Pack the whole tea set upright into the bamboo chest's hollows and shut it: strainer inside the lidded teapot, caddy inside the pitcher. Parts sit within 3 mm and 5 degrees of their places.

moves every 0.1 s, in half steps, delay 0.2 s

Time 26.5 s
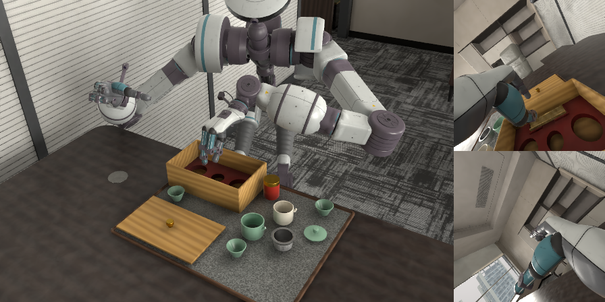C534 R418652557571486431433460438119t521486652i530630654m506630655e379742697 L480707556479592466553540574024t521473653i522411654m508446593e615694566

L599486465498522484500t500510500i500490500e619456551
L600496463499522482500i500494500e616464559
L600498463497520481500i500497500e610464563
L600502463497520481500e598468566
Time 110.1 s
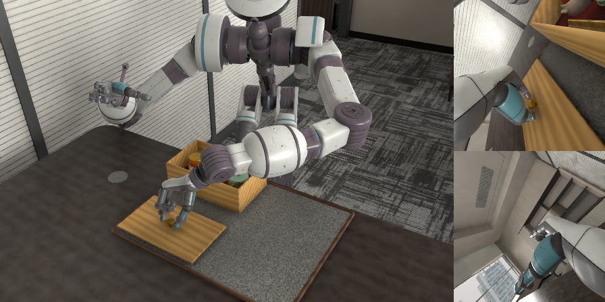C534 R418652557571486431433460438119t521486652i530630654m506630655e379742697 L448733513471589466582505443015t521466654i523416655m509446592e584684558

Lt500495500i501505500
Lt500500499i500505500
Li500505500
Lt501491498i501506498m500500499
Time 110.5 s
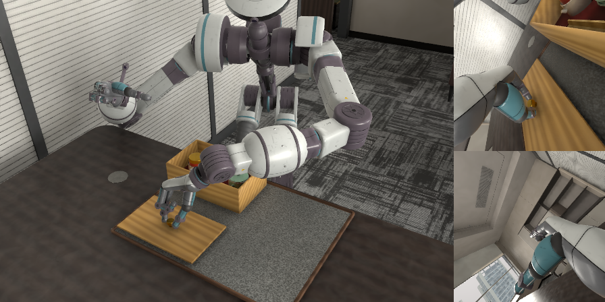C534 R419652557571486431433460438119t521486652i530630654m506630655e379742697 L448733512471589466582505443008t521462654i524422655m509446592e584684558

Lt501483496i502512496m500500497
Lt502477494i503517494m500500496
L500490500t502479494i503518494m500500496
L499470502m500500496
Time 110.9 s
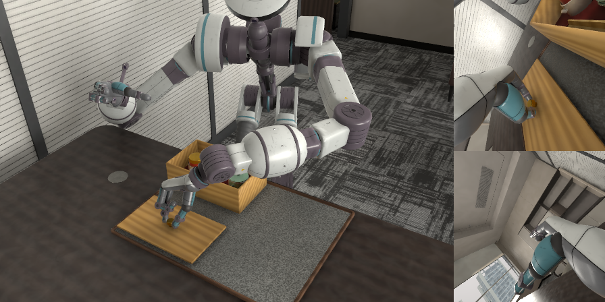C534 R418652557571486431433460438119t521486652i530630654m506630655e379742697 L448733512471589466582505443006t521461653i524424655m509446590e584684558

L502446505t502481494m500500496
L508428512m500500496e510460496
L515422521e520454498
L521422533m500500496e532456500
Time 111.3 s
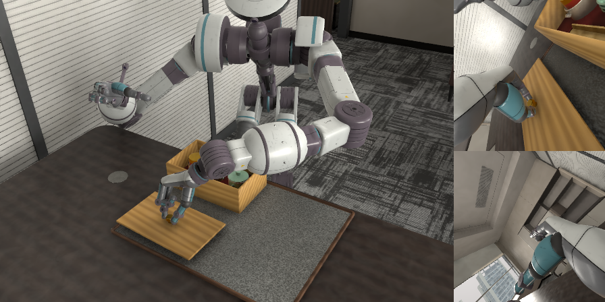C534 R418652556571486431433460438119t521486652i530630654m506630655e379742697 L448726513471589466582505443005t521460653i524424655m509446585e586679558

L529430544e544460503
L536440554m500500497e550466505
L540450560m500499498e553472509
L544460566e558476511
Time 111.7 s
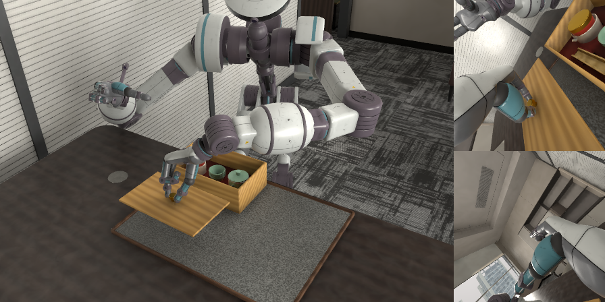C534 R418652557571486431433460438119t521486652i530630654m506630655e379742697 L452712520471589465582505443005t521460653i524424655m509446581e592672558

L545470570e557478513
L546478571e557482515
L546482571e560488516
L549490574e558490517
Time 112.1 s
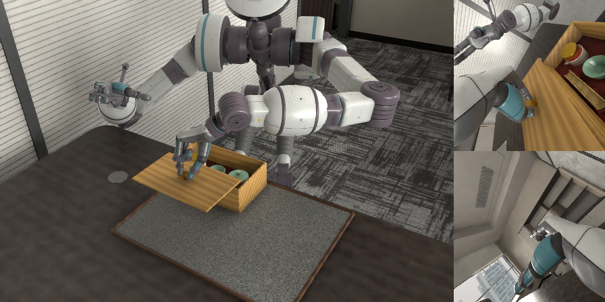C534 R418652557571486431433460438119t521486652i530630654m506630655e379742697 L462703533471589465582504443006t521460653i524424655m509445579e604667560

L548496574e557492519
L548502574e556494521
L545512570e548500520
L541516562e546504519
